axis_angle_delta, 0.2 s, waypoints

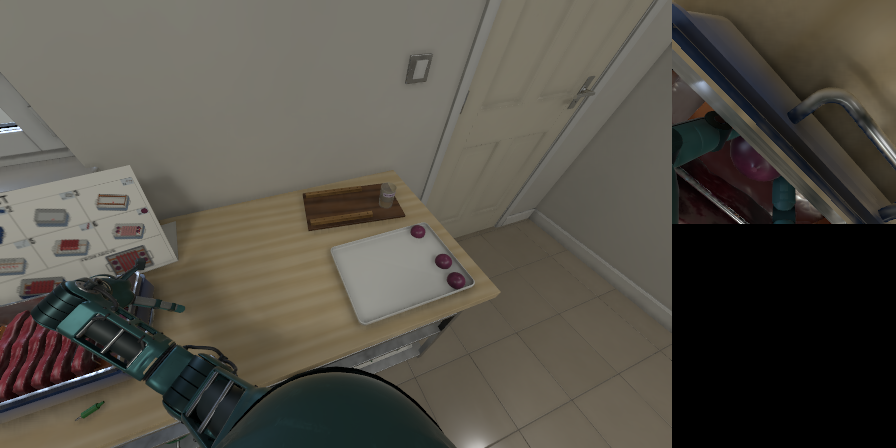R 362 518 27, 8 11 -99, -79 -60 -13, 111, tips 0 -36 153, 100 58 134, -35 20 153. Base. Head 0 47. Camera 110 0 639, 68 0 -73, 0 -100 0

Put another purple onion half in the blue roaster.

position: 0.0 0.0 0.0; gripper: 11.3; thumb: 0.0 -0.3 0.0; index: -0.1 -0.1 -0.1; middle: 0.0 0.1 0.0
base: 0.0 0.0 0.0
